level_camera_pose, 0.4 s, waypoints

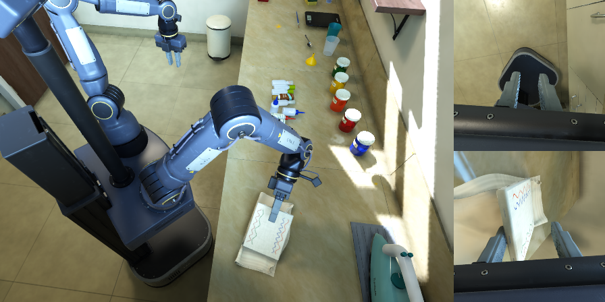R 158 771 295, -28 66 -69, -25 -75 -61, 60. L -206 666 908, 0 100 0, 93 -1 -37, 26. Camera 1706, 1 82 57, 100 -2 0
R540693324472566431475425439060 L448667477500600500593499463026

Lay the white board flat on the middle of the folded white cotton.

R543707331476578443470438428060 L449667477
